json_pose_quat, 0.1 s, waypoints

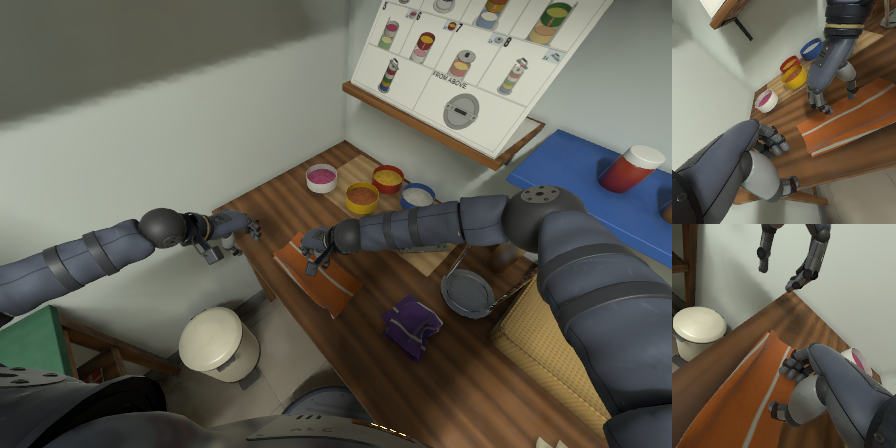R 484 116 58, -1 -1 -100, 56 83 -1, 42, tips 15 18 124, 21 75 125, 4 76 125, -12 76 121, -28 78 109. L 464 290 133, 8 -4 -100, -88 47 -9, 40, tips 15 -20 125, 21 -75 125, 4 -75 125, -13 -75 122, -28 -77 109. Base. Head 8 52. Camera 125 11 696, 61 9 -79, 14 -99 0
{"right": {"position": [0.484, 0.116, 0.058], "rotation": [0.001, -0.291, -0.957, 0.005], "gripper": 0.042, "thumb": [0.015, 0.018, 0.124], "index": [0.021, 0.075, 0.125], "middle": [0.004, 0.076, 0.125], "ring": [-0.012, 0.076, 0.121], "little": [-0.028, 0.078, 0.109]}, "left": {"position": [0.464, 0.290, 0.133], "rotation": [0.025, -0.516, 0.856, -0.035], "gripper": 0.040, "thumb": [0.015, -0.020, 0.125], "index": [0.021, -0.075, 0.125], "middle": [0.004, -0.075, 0.125], "ring": [-0.013, -0.075, 0.122], "little": [-0.028, -0.077, 0.109]}, "base": [0.000, 0.000, 0.000], "head": [0.140, 0.908]}

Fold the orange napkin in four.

{"right": {"position": [0.485, 0.121, 0.033], "rotation": [0.002, -0.302, -0.953, 0.001], "middle": [0.004, 0.075, 0.125]}, "left": {"position": [0.464, 0.291, 0.132], "rotation": [0.024, -0.516, 0.855, -0.037], "gripper": 0.039}, "base": [0.000, 0.000, 0.001], "head": [0.142, 0.908]}
